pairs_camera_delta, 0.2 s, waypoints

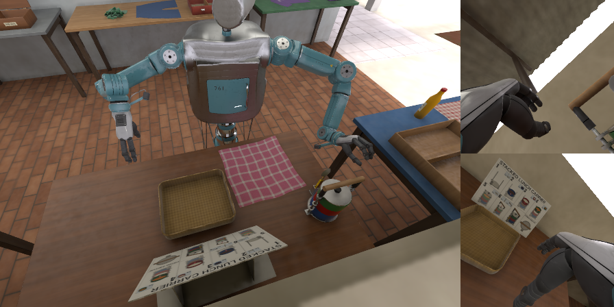R -353 -25 764, -1 62 78, 11 78 -61, 96, tips 15 -12 123, 21 106 124, 4 106 125. L 518 24 800, 31 84 -44, -9 49 87, 34, tips 15 -22 124, 22 -71 125, 4 -71 125. Base. Camera 1664, 1 -62 -79

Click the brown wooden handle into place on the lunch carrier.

R: position x=+0 y=-1 z=+0 thumb thumb_x=+0 thumb_y=+0 thumb_z=+0 | L: position x=+0 y=+0 z=+0 rotation rx=-0.2 ry=-0.6 rz=+0.1 grip=-1 thumb thumb_x=+0 thumb_y=+0 thumb_z=+0 index index_x=+0 index_y=+0 index_z=+0 middle middle_x=+0 middle_y=+0 middle_z=+0 | base forward=+16 left=+48 turn_left=+12.1
